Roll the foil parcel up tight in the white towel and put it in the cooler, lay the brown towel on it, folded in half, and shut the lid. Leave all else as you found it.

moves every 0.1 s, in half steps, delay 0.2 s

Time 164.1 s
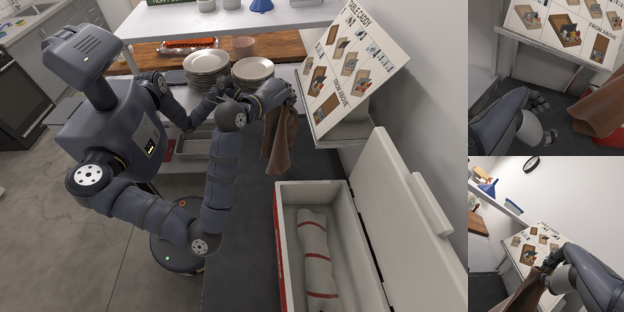C552 R525602379546577544555436554002t513542622i521559626m504558625r487551621l472554610e469639295 L513663430522553418403500474044t515483624i521424625m504424625r488423622l472421609e421695461

hold
hold
hold
hold
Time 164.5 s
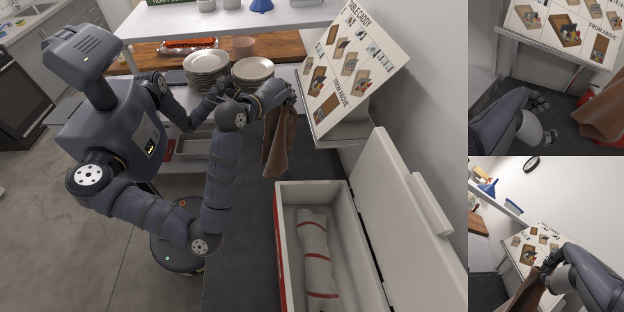C552 R525602379546577544555436554002t513542622i521559626m504558625r487551621l472554610e469639295 L513663430522553418403500474044t515483624i521424625m504424625r488423622l472421609e421695461

hold
hold
hold
hold
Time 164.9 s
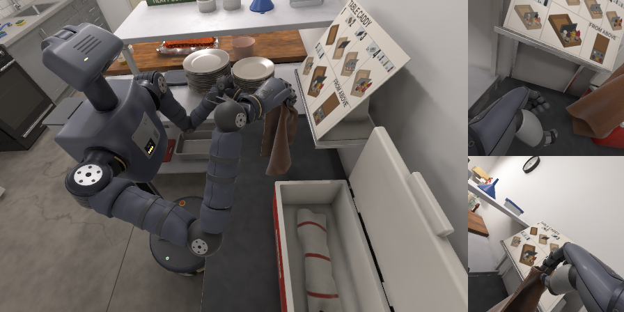C552 R525602379546577544555436554002t513542622i521559626m504558625r487551621l472554610e469639295 L513663430522553418403500474044t515483624i521424625m504424625r488423622l472421609e421695461

hold
hold
hold
hold
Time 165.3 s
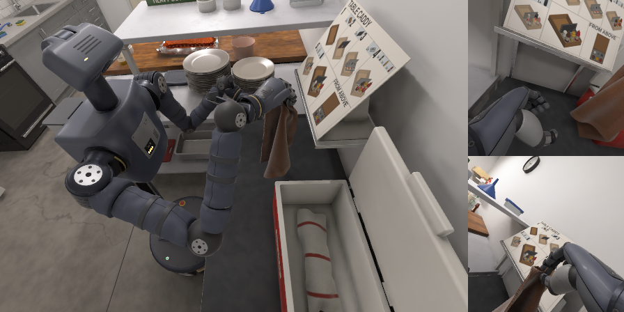C552 R525602379546577544555436554002t513542622i521559626m504558625r487551621l472554610e469639295 L513663430522553418403500474044t515483624i521424625m504424625r488423622l472421609e421695461

hold
hold
hold
hold
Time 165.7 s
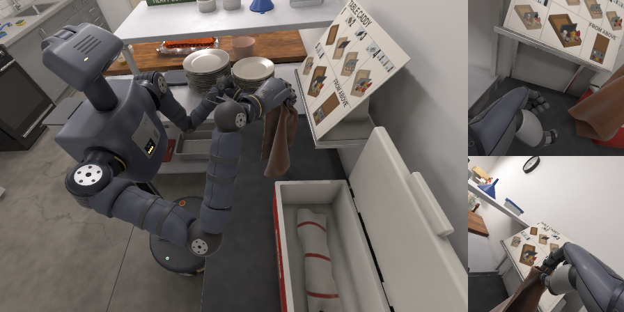C552 R525602379546577544555436554002t513542622i521559626m504558625r487551621l472554610e469639295 L513663430522553418403500474044t515483624i521424625m504424625r488423622l472421609e421695461

hold
hold
hold
hold
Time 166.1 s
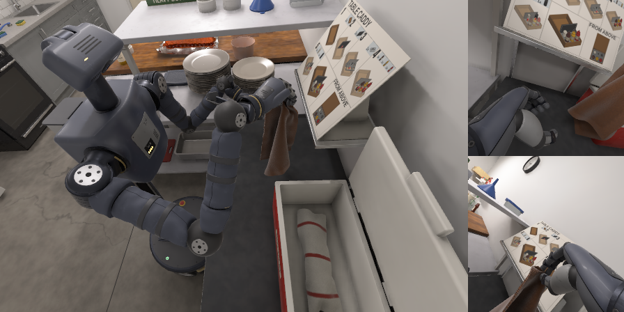C552 R525602379546577544555436554002t513542622i521559626m504558625r487551621l472554610e469639295 L513663430522553418403500474044t515483624i521424625m504424625r488423622l472421609e421695461

hold
hold
hold
hold
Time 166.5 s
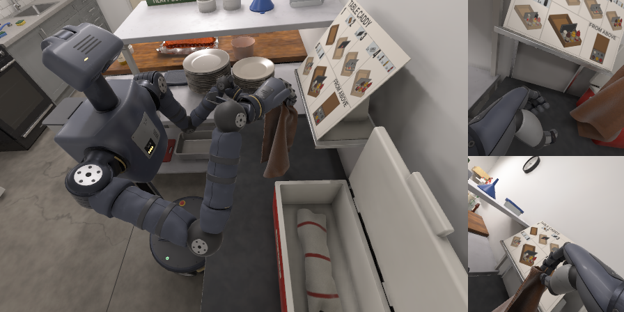C552 R525602379546577544555436554002t513542622i521559626m504558625r487551621l472554610e469639295 L513663430522553418403500474044t515483624i521424625m504424625r488423622l472421609e421695461

hold
hold
hold
hold
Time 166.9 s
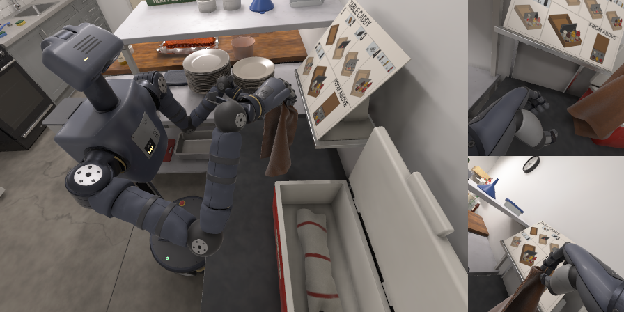C552 R525602379546577544555436554002t513542622i521559626m504558625r487551621l472554610e469639295 L513663430522553418403500474044t515483624i521424625m504424625r488423622l472421609e421695461

hold
hold
hold
hold
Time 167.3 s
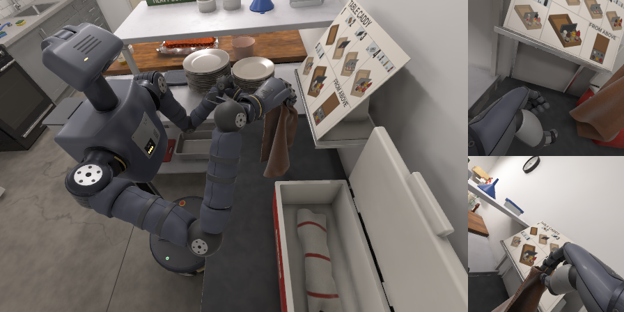C552 R525602379546577544555436554002t513542622i521559626m504558625r487551621l472554610e469639295 L513663430522553418403500474044t515483624i521424625m504424625r488423622l472421609e421695461

hold
hold
hold
hold
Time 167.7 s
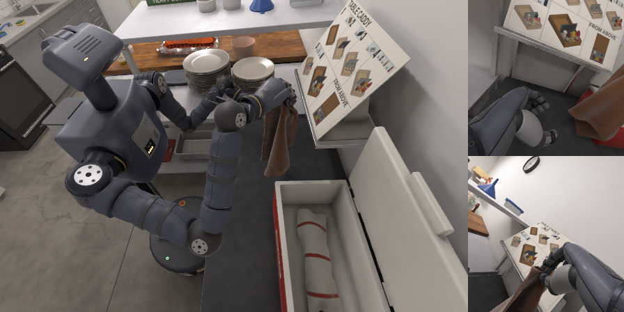C552 R525602379546577544555436554002t513542622i521559626m504558625r487551621l472554610e469639295 L513663430522553418403500474044t515483624i521424625m504424625r488423622l472421609e421695461

hold
hold
hold
hold
